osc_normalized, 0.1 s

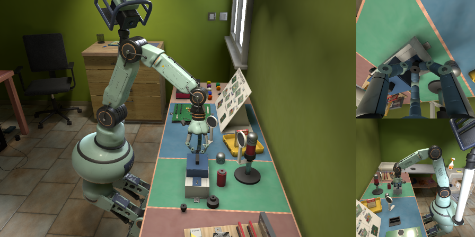R 426 -137 97, 3 -23 -97, 88 47 -9, 17, tips 0 -17 146, 12 9 144, -15 7 147. Base. Camera 557 -1151 820, -19 86 -48, 98 20 -2

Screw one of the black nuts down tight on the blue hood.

[0.000, 0.000, 0.000, 0.009, -0.070, -0.308, 0.97, 0.000, 0.000, 0.000, 0.000, 0.000, 0.000, 0.000, 0.000, 0.000, 0.000, 0.000, 0.000]
